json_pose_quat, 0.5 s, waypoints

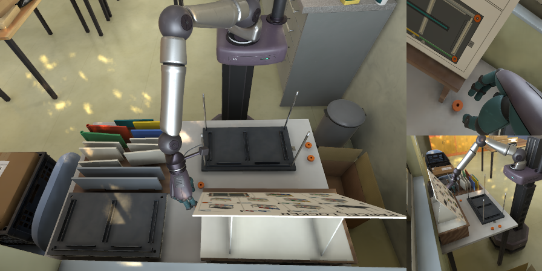R 654 -191 89, -7 17 -98, 99 9 -6, 32, tips 15 23 125, 24 71 126, 7 70 125, -10 40 66, -21 39 59. Base. Camera 964 -89 917, -57 -7 -82, -4 100 -6
{"arm": {"position": [0.654, -0.191, 0.089], "rotation": [0.086, -0.675, -0.732, -0.038], "gripper": 0.032, "thumb": [0.015, 0.023, 0.125], "index": [0.024, 0.071, 0.126], "middle": [0.007, 0.070, 0.125], "ring": [-0.010, 0.040, 0.066], "little": [-0.021, 0.039, 0.059]}, "base": [0.000, 0.000, 0.000]}

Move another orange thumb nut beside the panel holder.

{"arm": {"position": [0.666, -0.175, 0.013], "rotation": [0.080, -0.679, -0.729, -0.042], "middle": [0.006, 0.070, 0.125]}}
